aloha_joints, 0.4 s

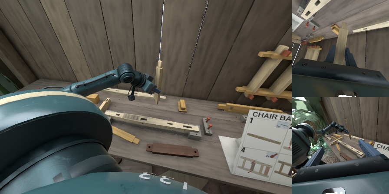R joints 28 36 2 105 -57 87 -43, 415 -181 376, -2 100 -7, 99 1 -10, 110. L joints 3 69 1 126 58 -60 22, 475 328 239, 72 -19 -67, 26 97 0, 29. Torso joints 441. Base. Head 42 40. Camera 93 57 579, 57 51 -64, 67 -74 0
[0.050, 1.197, 0.011, 2.205, 1.008, -1.049, 0.386, 0.26, 0.486, 0.632, 0.042, 1.835, -0.987, 1.510, -0.743, 1.00, 0.441, 0.000, 0.000, 0.000, 0.731, 0.698]

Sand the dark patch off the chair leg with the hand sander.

[0.043, 1.197, 0.014, 2.210, 0.997, -1.046, 0.388, 0.00, 0.485, 0.632, 0.043, 1.837, -0.987, 1.509, -0.742, 1.00, 0.441, -0.010, 0.008, 0.171, 0.730, 0.698]
